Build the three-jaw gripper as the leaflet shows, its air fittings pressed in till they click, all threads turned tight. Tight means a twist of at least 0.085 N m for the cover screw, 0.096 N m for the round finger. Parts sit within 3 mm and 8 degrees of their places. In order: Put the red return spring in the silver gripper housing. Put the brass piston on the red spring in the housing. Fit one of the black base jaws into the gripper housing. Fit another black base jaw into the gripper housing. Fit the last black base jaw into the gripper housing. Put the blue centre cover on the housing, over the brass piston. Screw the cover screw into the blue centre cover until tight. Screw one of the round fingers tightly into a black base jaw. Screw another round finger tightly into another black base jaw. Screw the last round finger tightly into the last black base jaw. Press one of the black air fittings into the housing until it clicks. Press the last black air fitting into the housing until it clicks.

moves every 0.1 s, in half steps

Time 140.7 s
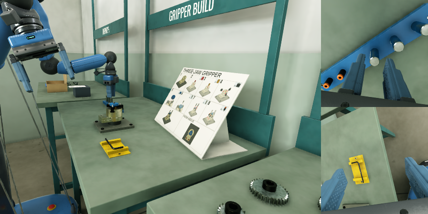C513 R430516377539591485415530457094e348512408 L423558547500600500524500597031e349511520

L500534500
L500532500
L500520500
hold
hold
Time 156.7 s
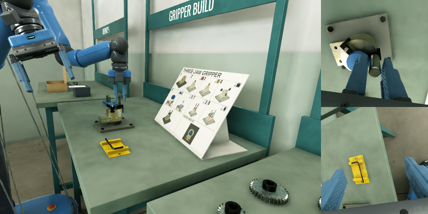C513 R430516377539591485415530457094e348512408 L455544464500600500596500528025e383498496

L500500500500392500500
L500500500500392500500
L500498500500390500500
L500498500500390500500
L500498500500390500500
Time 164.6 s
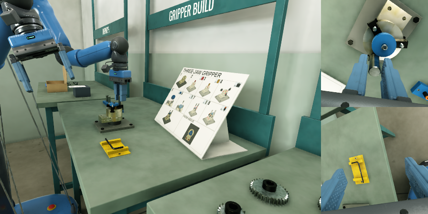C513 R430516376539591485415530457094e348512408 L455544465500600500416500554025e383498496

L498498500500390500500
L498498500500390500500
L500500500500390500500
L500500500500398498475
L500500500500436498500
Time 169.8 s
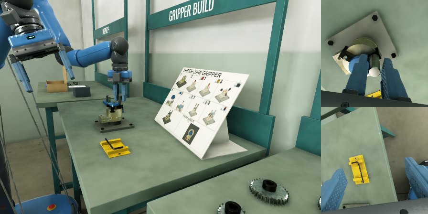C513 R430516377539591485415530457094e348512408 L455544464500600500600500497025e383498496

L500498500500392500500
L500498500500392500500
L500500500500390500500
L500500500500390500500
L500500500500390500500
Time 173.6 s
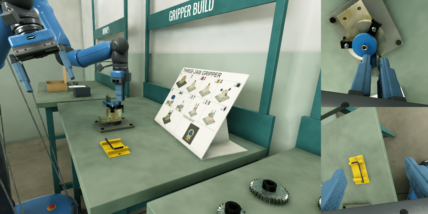C513 R430516377539591485415530457094e348512408 L456544465500600500528500596016e383498496

L500498498500610500500
L500498498500610500500
L500498498500610500500
L498498498500610500500
L498498498500610500500
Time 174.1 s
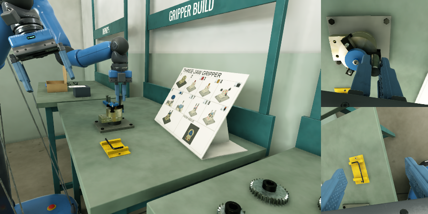C513 R430516377539591485415530456094e348512408 L456544464500600500597500524016e383498496

L498498500500610500500
L498498500500610500500
L498500502500612500500
L500500502500612500500
L500500502500610500500
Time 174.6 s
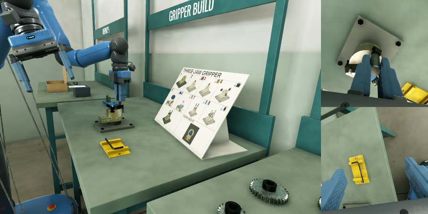C513 R430516376539591485415530457094e348512408 L455544464500600500570500429017e383498496

L500500500500610500500
L500500500500612500500
L500500500500604500510
L500500500500568500508
L500500498500528500500
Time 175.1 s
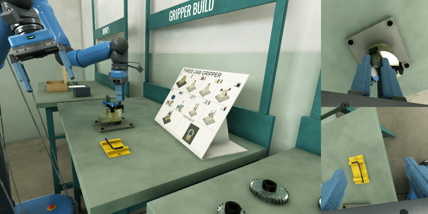C513 R430516377539591485415530456094e348512408 L455544465500600500488500401016e383498496

hold
hold
hold
hold
hold
hold
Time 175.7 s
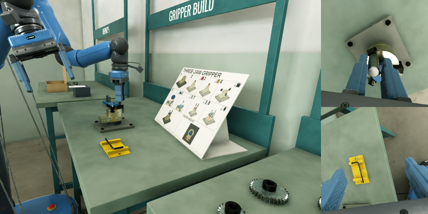C513 R430516376539591485415530457094e348512408 L455544464500600500485500401025e383498496

L497466504
L494438511500492500506
L483450545498468498500
L469478582498444498500
L460502598498432498500
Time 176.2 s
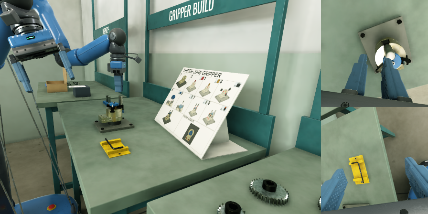C513 R430516376539591485415530457094e348512408 L452535474502600499507499400031e379501501

L459516602498430498500
L459524602498430500500
L459524600500430500500
L460524598500430502500
L460524598499430504500
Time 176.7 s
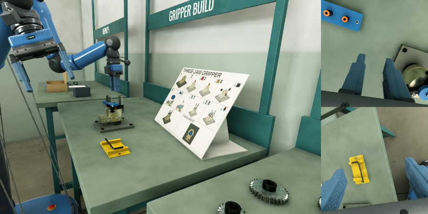C513 R430516377539591485415530457094e348512408 L441540502503600499568497427031e364508512

L459524600501430504500
L459524600501430504500
L459524600501430504500
L459522600502430502500
L460522598502432500500
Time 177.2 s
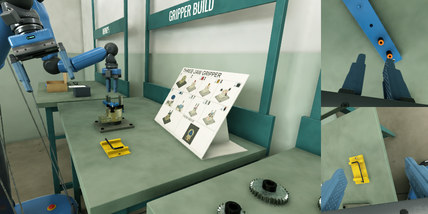C513 R430516377539591485415530456094e348512408 L429547529500600500599500485031e353511518

L460524598502432500500
L462524598500430500500
L463524594500434500500
L470528576502450500500
L482532549502466500500
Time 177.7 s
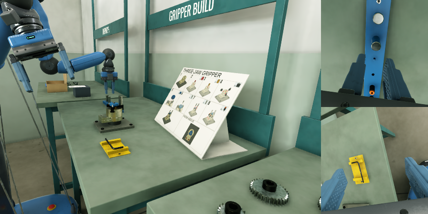C513 R430516377539591485415530456094e348512408 L419554554500600499589500545031e348511520

L491520523502484500500
L499506506502496500500
L500500500
hold
L500502500
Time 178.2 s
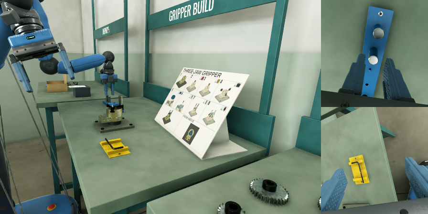C513 R430516376539591485415530457094e348512408 L418557557500600500586500551031e348511520

L500514500
L498528500
L496534499
L498532500
L498520500
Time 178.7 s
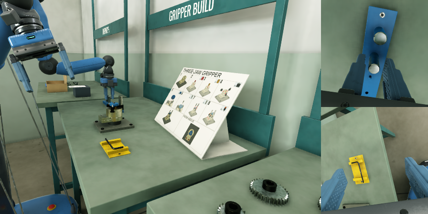C513 R430516377539591485415530457094e348512408 L418564557500600500586500551031e347511520

hold
hold
L500498500500500500469
hold
hold
hold
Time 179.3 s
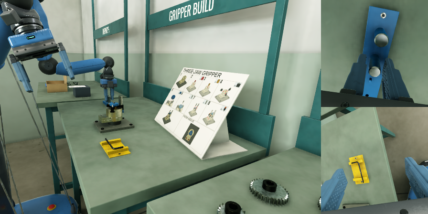C513 R430516377539591485415530457094e348512408 L417564557500600500586500551021e347511520

hold
hold
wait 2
L503468495500494500500
L506440483500484500500
L514446452500456500500
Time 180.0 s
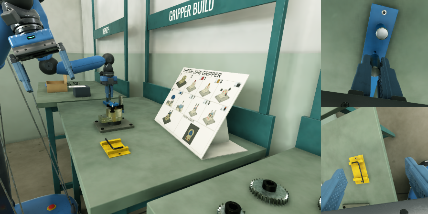C513 R430516377539591485415530456094e348512408 L418558555500600500583500556016e347511520

L522466421500426500500
L527476407500414500500
L530478404498410500500
L529478406498410500500
L529478406498410500500
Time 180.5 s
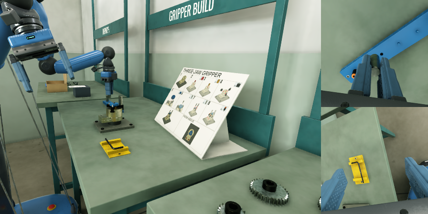C513 R430516376539591485415530457094e348512408 L425550531500600501519499598016e349511517

L529480406498410500500
L529478406498410500500
L528478404498410500500
L530478404498410500500
L530478404498410500500
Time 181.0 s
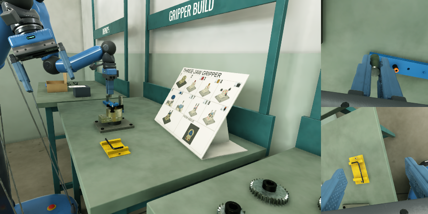C513 R430516377539591485415530457094e348512408 L433545505500600500439500579016e357510514

L530478402498408498500
L530478400498406498500
L532476400496406497500
L532476400496404497500
L530476400498404500500
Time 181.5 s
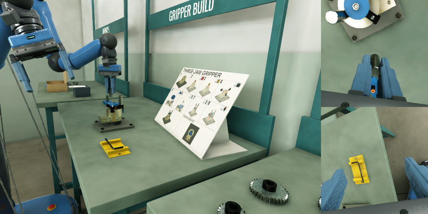C513 R430516377539591485415530457094e348512408 L442538478502600500400502502016e370506504

L528484402500406502500
L530494402500408502500
L524510419500422502500
L517526444498444500500
L508528469498468498500
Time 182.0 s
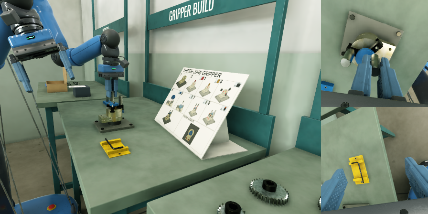C513 R430516376539591485415530457094e348512408 L449539455500600501426500433016e381498492

hold
L500502500500496500500
hold
hold
L502500502
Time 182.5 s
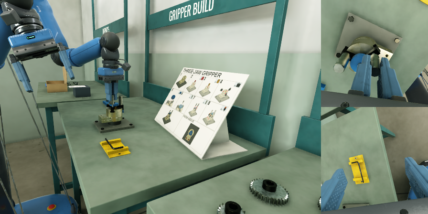C513 R430516377539591485415530456094e348512408 L449541453500600501430500429016e381498492

L504504503
L504506503
L502506500
L500508500
L500510500
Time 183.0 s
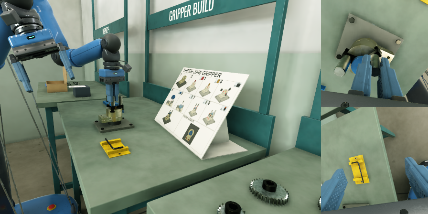C513 R430516377539591485415530457094e348512408 L450543454500600500430500429016e381498492

hold
L500500500
hold
hold
hold
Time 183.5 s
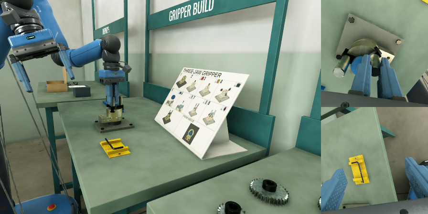C513 R430516377539591485415530457094e348512408 L449543454500600501430500429016e381498492

hold
hold
L500500502498546500500
L500502502498592500500
L500502502500606500500
L500502500500606500500
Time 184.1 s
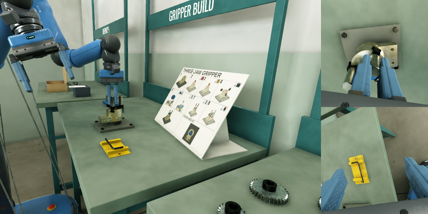C513 R430516376539591485415530457094e348512408 L449543454500600500401500485016e381498492

L500502500500608500500
L500502500500608500500
L500502500500608500500
L500502500500608500500
L500502500500608500500
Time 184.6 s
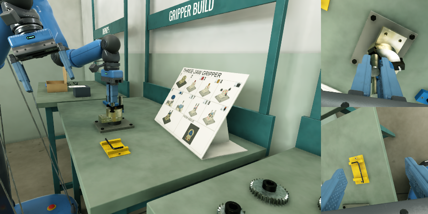C513 R430516376539591485415530457094e348512408 L449543454500600500436500577016e381498492

L500502500500608500500
L500502500500606500500
L500502500500606500500
L500502500502608500500
L500502500502608500500
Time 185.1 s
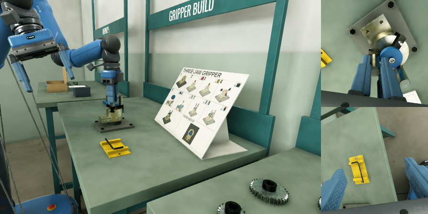C513 R430516376539591485415530457094e348512408 L449543454500600500532500595016e381498492

L500502500500608500500
L500502500500608500500
L500502500500608500500
L500502500500608500500
L500502500500608500500
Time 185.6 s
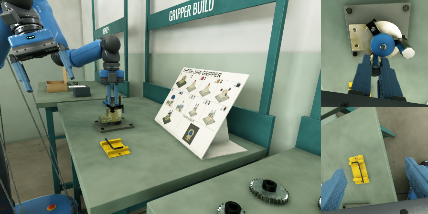C513 R430516377539591485415530457094e348512408 L449543454500600500598500521016e381498492

L500502500500608500500
L500502500500608500500
L500502500500606500500
L500502500500608500500
L500502500500608500500
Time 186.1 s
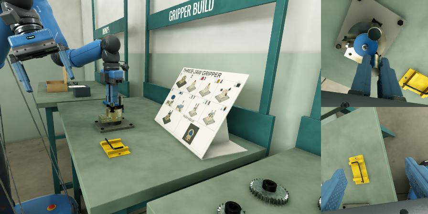C513 R430516377539591485415530457094e348512408 L449544454500600500569500427016e381498492

L502504500500608500500
L502504500500608500500
L500504500498606500500
L500504500498600500510
L502504500500564500509
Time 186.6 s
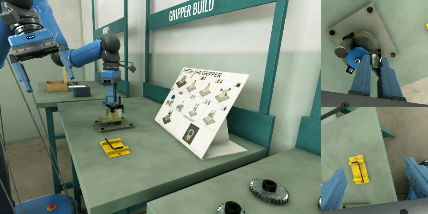C513 R430516377539591485415530457094e348512408 L449544454500600500480500402017e381498492

L500504500500526500500
hold
L500498500
hold
hold
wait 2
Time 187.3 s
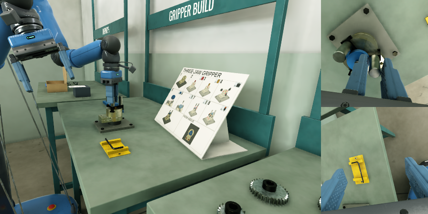C513 R430516377539591485415530457094e348512408 L449544454500600500475500403025e381498492

L500500500500454500500
L500500500500408500500
L500500500500392500500
L498498500500390500500
L498498500500390500500
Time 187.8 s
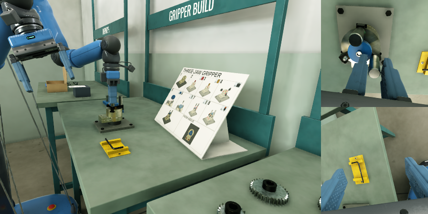C513 R430516376539591485415530457094e348512408 L449544454500600500549500413025e380498492

L500500500500392500500
L500500500500392500500
L500500500500390500500
L500500500500390500500
L500500500500390500500
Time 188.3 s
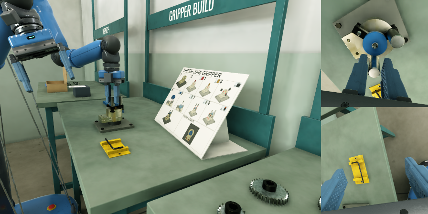C513 R430516376539591485415530457094e348512408 L449544454500600500600500497025e380498492

L500498500500390500500
L500498500500392500500
L500498500500392500500
L500500500500390500500
L500500500500390500500
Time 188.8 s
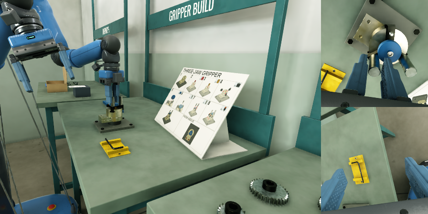C513 R430516376539591485415530457094e348512408 L449544454500600500553500585025e381498492

L500500500500390500500
L500498500500390500500
L500498502500392500500
L500498502500392500500
L500500500500390500500
